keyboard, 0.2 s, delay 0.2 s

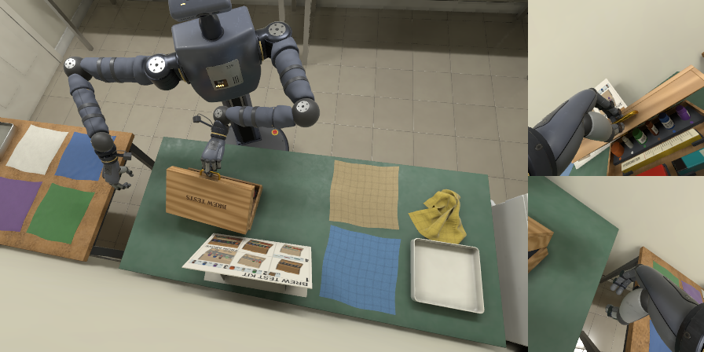R -688 1028 395, 6 99 16, -34 17 -92, 28, tips 15 26 124, 23 68 125, 6 68 126, -10 40 66, -21 39 60. L -306 953 386, -15 85 -51, 23 53 81, 0, tips 16 -38 124, 23 -53 126, 7 -53 125, -10 -43 56, -22 -42 51. Base. Camera 1960, -9 93 35, 100 10 0

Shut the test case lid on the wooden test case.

L> d3 f16 w12 k2 j1 x1 thumb -1 0 -1
